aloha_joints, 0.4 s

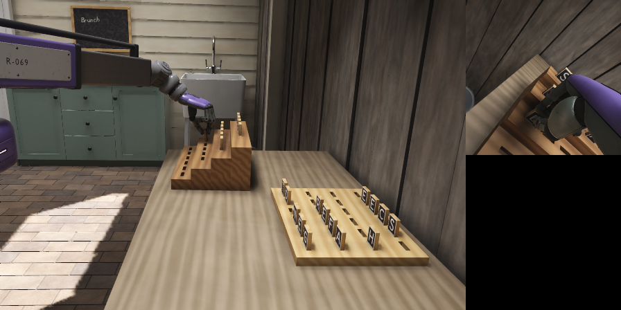R joints -66 84 265 -46 -69 74, 490 690 95, 17 -6 -98, 98 5 17, 4, tips 16 40 122, 22 60 122, 4 58 125, -9 31 78, -18 32 70. Torso joints 658. Base. Camera 526 -543 382, 5 96 -29, 100 -4 3
[-1.159, 1.461, 0.265, -0.808, -1.212, 1.290, 0.04, 0.016, 0.040, 0.122, 0.022, 0.060, 0.122, 0.004, 0.058, 0.125, -0.009, 0.031, 0.078, -0.018, 0.032, 0.070, 0.658, 0.000, 0.000, 0.000]

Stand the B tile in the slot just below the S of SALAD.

[-1.140, 1.465, 0.263, -0.747, -1.193, 1.274, 0.00, 0.013, 0.041, 0.121, 0.020, 0.057, 0.121, 0.004, 0.053, 0.122, -0.009, 0.031, 0.077, -0.018, 0.033, 0.071, 0.658, 0.000, 0.000, 0.000]
